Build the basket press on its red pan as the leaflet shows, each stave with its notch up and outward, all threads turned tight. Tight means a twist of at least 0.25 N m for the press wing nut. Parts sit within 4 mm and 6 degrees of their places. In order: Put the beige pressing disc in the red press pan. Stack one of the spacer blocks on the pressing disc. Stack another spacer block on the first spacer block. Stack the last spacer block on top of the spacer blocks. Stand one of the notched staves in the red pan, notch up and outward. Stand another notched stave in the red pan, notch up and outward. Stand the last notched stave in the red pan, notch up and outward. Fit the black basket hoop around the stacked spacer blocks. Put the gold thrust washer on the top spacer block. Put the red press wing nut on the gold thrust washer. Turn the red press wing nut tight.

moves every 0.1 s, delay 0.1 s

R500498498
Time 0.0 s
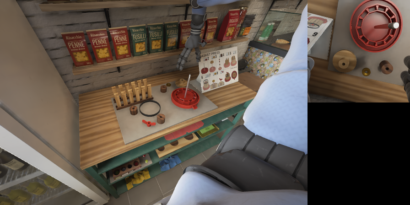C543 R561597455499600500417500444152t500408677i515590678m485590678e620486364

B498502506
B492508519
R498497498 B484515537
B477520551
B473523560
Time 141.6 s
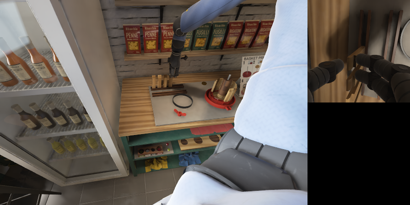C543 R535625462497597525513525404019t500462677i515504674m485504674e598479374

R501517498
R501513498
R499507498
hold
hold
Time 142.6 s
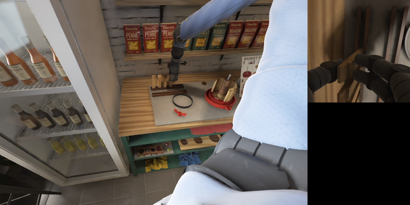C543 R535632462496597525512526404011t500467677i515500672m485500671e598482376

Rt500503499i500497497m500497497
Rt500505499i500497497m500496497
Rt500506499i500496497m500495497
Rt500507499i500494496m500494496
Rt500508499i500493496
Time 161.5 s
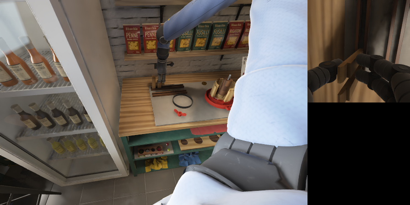C543 R512632459497597525512525404020t500462677i515504674m485504674e585484383

hold
hold
R499499499
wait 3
Rt500506499i500494496m500494496
hold
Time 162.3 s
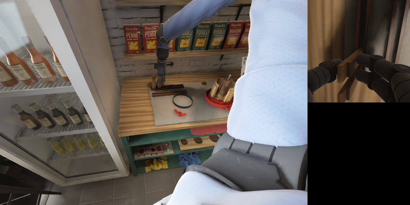C543 R512633459497597525512525404019t500462677i515504673m485504674e585484383

hold
Rt500502500i500496497m500496497
Rt500503500i500495496m500495496
Rt500505500i500494496m500494496
Rt500507499i500493495m500493495
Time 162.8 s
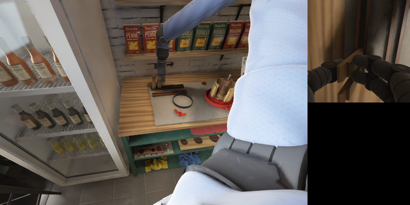C543 R512633459497597525512525404009t500466677i515497668m485498669e585484383

Rt500509499i500493495m500492495
Rt500510498
Rt500511497i500493495
hold
hold
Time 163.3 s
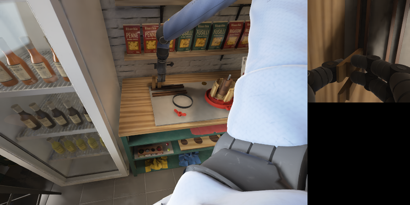C543 R512633459497597525512525404007t500467677i515496667m485496668e585484383

R499487498
R500477497
R505471494500502500500
R512470490500505500500
R524469482500509500500
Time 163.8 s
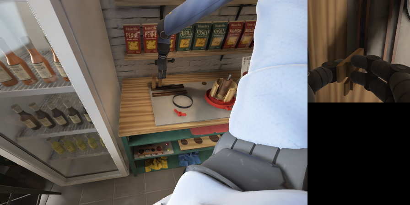C543 R515622457497597526509526404007t500467677i515496667m485496668e589479378

R536470474500514500500
R543473469500517500500
R545476468499517499500
R546480468499518499500
R546483468499518499500
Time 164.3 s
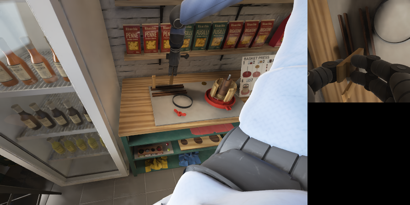C543 R536609442504597525481526405007t500467677i515496667m485496668e610474362

R548488468499519499500
R550492468499519499500
R551497468499519499500
R552500470499519499500
R553504473499518498500
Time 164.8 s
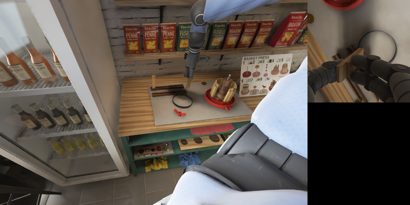C543 R563606426511597522450525417007t500467677i515496667m485496668e632479346

R553507475499517498500e527508475
R554510479499517499500e524507474
R555512482499516499500e523507475
R555515486500515499500e520507478
R551516490500513499500
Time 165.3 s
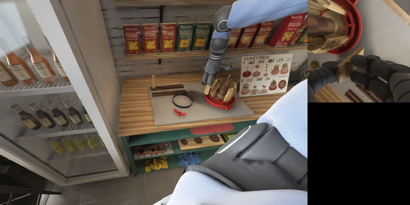C543 R592613416517597517427524435007t500467677i515496667m485496668e646482331

R538515496500508499500
R524512503500504499500
R511507503
R503502500
hold
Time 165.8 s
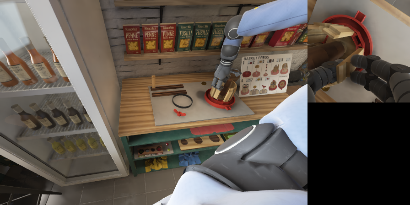C543 R604619416519597515423524441007t500467677i515496667m485496668e649485328

R500497498500500499500
hold
hold
R501504502501501499500
R502509504502502498500
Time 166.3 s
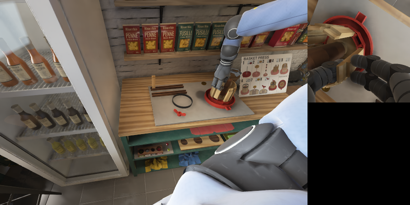C543 R604620417520597515423525442007t500467677i515496667m485496668e648485330

R502513503502501498500
R500514500
R500515498
R500514498t500501499i500498498m500498497
R500508499t500502499i500497497m500497497
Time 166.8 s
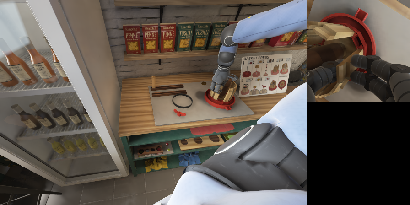C543 R605628417522596516422527443007t500466677i515496667m485496668e649490334

Rt500504498i500496497
R499498499t500507497i500495496m500495496
Rt500509497m500494495
Rt500511498i500494496m500493495
hold
